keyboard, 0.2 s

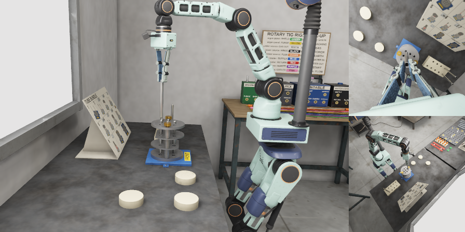R -46 137 1284, 0 100 1, -70 -1 71, 13. Base. Camera 1360, 1 23 97, 100 -4 0

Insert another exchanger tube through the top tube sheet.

> f11 s4 x13
